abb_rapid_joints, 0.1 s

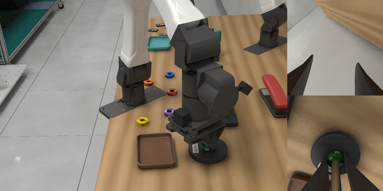R joints -9 11 114 55 91 81, 362 -304 28, 0 -1 -100, 100 0 0, 29. L joints -15 -31 167 -33 50 33, 354 243 113, 88 -44 -19, 23 72 -66, 75. Camera 844 -809 549, -71 50 -50, 60 80 -6
T_ROB_R: MoveAbsJ [-8.8,10.8,114.2,54.8,90.5,81.2], vmax, fine, tool0;
T_ROB_R: g_MoveTo 29.0;
T_ROB_L: MoveAbsJ [-14.5,-30.8,167.4,-32.6,49.5,32.6], vmax, fine, tool0;
T_ROB_L: g_MoveTo 75.0;

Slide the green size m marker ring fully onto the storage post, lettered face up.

T_ROB_R: g_MoveTo 49.8;
